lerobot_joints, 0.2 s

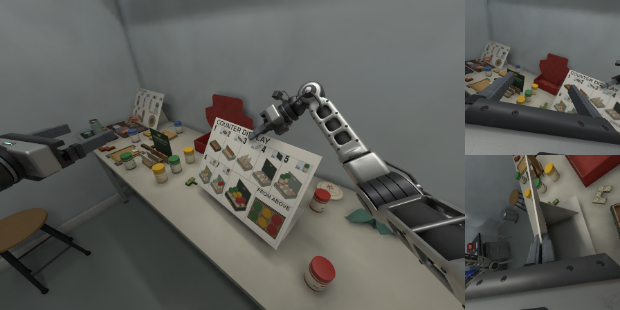R joints 63 27 -28 73 -99 89 1, 591 -141 1110, 24 69 -69, 53 -68 -50, 3. L joints 17 22 21 136 -132 71 -7, 478 273 1206, 95 -31 -7, -32 -95 -3, 110. Torso joints 468. Base. Camera 128 -11 1359, 82 -11 -56, -13 -99 0
{"right_j1.pos": 62.5, "right_j2.pos": 26.9, "right_j3.pos": -28.0, "right_j4.pos": 72.5, "right_j5.pos": -99.5, "right_j6.pos": 89.4, "right_j7.pos": 1.1, "right_grip.pos": 2, "left_j1.pos": 17.1, "left_j2.pos": 21.7, "left_j3.pos": 20.7, "left_j4.pos": 135.7, "left_j5.pos": -131.7, "left_j6.pos": 70.8, "left_j7.pos": -7.2, "left_grip.pos": 100, "t1.pos": 467.7, "forward.pos": 0.0, "left.pos": 0.0, "turn_left.pos": 0.0}

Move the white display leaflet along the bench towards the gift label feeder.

{"right_j1.pos": 68.4, "right_j2.pos": 24.1, "right_j3.pos": -29.4, "right_j4.pos": 68.5, "right_j5.pos": -102.3, "right_j6.pos": 87.9, "right_j7.pos": 6.2, "right_grip.pos": 0, "left_j1.pos": 17.0, "left_j2.pos": 21.7, "left_j3.pos": 20.8, "left_j4.pos": 135.7, "left_j5.pos": -131.7, "left_j6.pos": 70.8, "left_j7.pos": -7.3, "left_grip.pos": 100, "t1.pos": 467.7, "forward.pos": 0.0, "left.pos": 0.0, "turn_left.pos": 0.0}
